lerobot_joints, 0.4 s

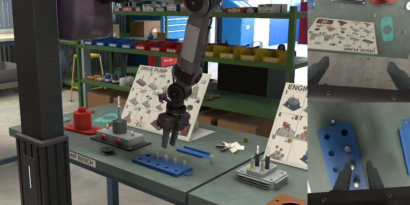R joints 46 84 -113 114 -19 -11 -159, 208 -309 75, 5 28 -96, 99 -16 0, 27. L joints 140 15 -124 87 -75 49 154, 504 90 550, 0 0 -100, 0 100 0, 110. Torso joints 923. Base. Camera -908 -1270 574, 71 66 -23, 68 -74 -1
{"right_j1.pos": 45.9, "right_j2.pos": 84.0, "right_j3.pos": -113.4, "right_j4.pos": 114.0, "right_j5.pos": -18.6, "right_j6.pos": -11.2, "right_j7.pos": -158.8, "right_grip.pos": 25, "left_j1.pos": 140.1, "left_j2.pos": 14.6, "left_j3.pos": -124.4, "left_j4.pos": 87.2, "left_j5.pos": -75.4, "left_j6.pos": 48.6, "left_j7.pos": 153.8, "left_grip.pos": 100, "t1.pos": 922.6, "forward.pos": 0.0, "left.pos": 0.0, "turn_left.pos": 0.0}

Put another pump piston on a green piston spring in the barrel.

{"right_j1.pos": 45.6, "right_j2.pos": 77.6, "right_j3.pos": -113.4, "right_j4.pos": 118.8, "right_j5.pos": -24.4, "right_j6.pos": -27.2, "right_j7.pos": -159.4, "right_grip.pos": 25, "left_j1.pos": 140.1, "left_j2.pos": 14.6, "left_j3.pos": -124.3, "left_j4.pos": 87.3, "left_j5.pos": -75.4, "left_j6.pos": 48.6, "left_j7.pos": 154.0, "left_grip.pos": 100, "t1.pos": 922.7, "forward.pos": 0.1, "left.pos": 0.1, "turn_left.pos": 0.0}
